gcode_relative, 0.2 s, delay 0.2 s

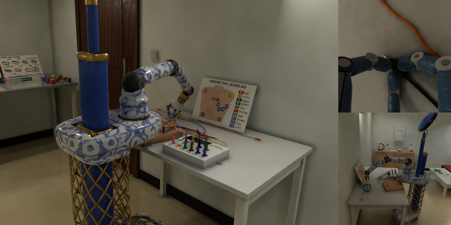R 629 288 6, -8 56 -82, 12 -81 -57, 12, tips 0 -14 132, 13 6 132, -13 6 132. Base. Camera -837 -1101 614, 69 66 -28, 70 -72 3

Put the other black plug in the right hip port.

G91 G1 X-1.3 Y-0.2 Z20.9 A0.0 B0.0 C0.0 S0.0
M100 (thumb) 0.0 3.3 -1.6
M100 (index) -3.7 -2.7 -3.2
M100 (middle) 2.3 -0.7 -2.4
